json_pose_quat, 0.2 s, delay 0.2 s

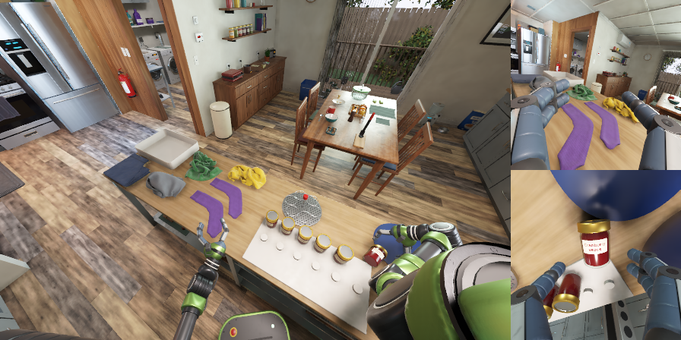R 343 -663 999, -8 15 -99, -88 -47 0, 90, tips 0 -54 146, 12 53 147, -12 53 146. L 498 143 1113, 98 15 17, 13 -99 11, 76, tips 0 47 145, 12 -46 147, -12 -47 147. Base. Camera 112 -12 1834, 70 -8 -71, -11 -99 0
{"right": {"position": [0.343, -0.663, 0.999], "rotation": [0.046, -0.853, 0.515, 0.074], "gripper": 0.090, "thumb": [0.000, -0.054, 0.146], "index": [0.012, 0.053, 0.147], "middle": [-0.012, 0.053, 0.146]}, "left": {"position": [0.498, 0.143, 1.113], "rotation": [0.014, -0.641, -0.084, -0.763], "gripper": 0.076, "thumb": [0.000, 0.047, 0.145], "index": [0.012, -0.046, 0.147], "middle": [-0.012, -0.047, 0.147]}, "base": [0.000, 0.000, 0.000]}

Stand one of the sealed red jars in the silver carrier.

{"right": {"position": [0.343, -0.664, 0.993], "rotation": [0.044, -0.853, 0.515, 0.072]}, "left": {"position": [0.498, 0.144, 1.113], "rotation": [0.014, -0.640, -0.085, -0.763], "gripper": 0.077, "thumb": [0.000, 0.048, 0.145], "middle": [-0.012, -0.046, 0.147]}}
